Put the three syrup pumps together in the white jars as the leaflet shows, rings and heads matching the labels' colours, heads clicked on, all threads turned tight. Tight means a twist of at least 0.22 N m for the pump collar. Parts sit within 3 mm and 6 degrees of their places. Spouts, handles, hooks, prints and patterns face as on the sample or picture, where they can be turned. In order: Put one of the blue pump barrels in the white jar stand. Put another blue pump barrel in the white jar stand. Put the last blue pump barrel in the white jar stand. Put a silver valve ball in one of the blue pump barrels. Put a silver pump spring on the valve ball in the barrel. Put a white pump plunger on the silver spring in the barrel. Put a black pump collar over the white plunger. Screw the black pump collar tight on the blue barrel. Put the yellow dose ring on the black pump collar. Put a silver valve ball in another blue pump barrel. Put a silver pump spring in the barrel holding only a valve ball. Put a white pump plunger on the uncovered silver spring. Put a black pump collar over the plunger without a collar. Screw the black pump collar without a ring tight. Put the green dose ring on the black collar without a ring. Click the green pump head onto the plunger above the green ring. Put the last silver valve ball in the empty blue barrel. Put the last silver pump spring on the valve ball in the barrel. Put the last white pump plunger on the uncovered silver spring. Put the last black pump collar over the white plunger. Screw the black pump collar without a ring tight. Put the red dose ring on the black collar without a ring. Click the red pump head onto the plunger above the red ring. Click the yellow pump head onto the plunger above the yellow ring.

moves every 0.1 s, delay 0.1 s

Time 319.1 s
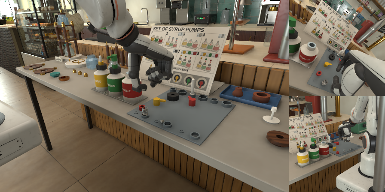C524 R499561394503600502575497566007t524546655i525587657m509562605r486557594l470555585e402428349

R517528472501490499500
R514530474500493500500
R509525483500496500500
R504516492
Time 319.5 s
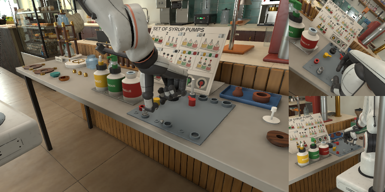C524 R507573383502600503564496577007t524546655i525587657m509562605r486557594l470555585e419433348

R501507498
hold
hold
hold
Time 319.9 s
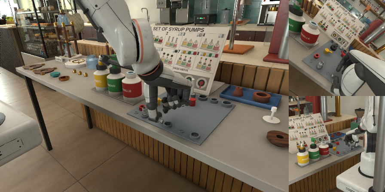C524 R508577381503600504563495577007t524546655i525587657m509562605r486557594l470555585e424435347

hold
hold
R498499501
hold
hold
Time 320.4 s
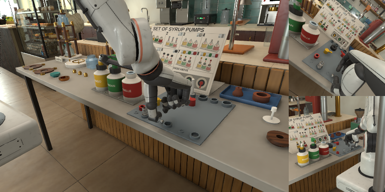C524 R508577381503600503563496577007t524546655i525587657m509562605r486557594l470555585e424435347

hold
R500500500
R500502501
R500504501
R500505501
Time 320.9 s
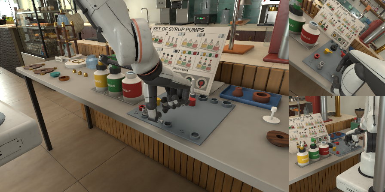C524 R508578381503600503563496577007t524546655i525587657m509562605r486557594l470555585e424435347

R500504501
R500504501
R500504501
R500504500501500499500
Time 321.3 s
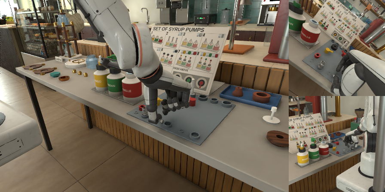C524 R508580382503600503563496577007t524546655i525587657m509562605r486557594l470555585e426436347

R500504500
R499505500
R499505500
R499505500
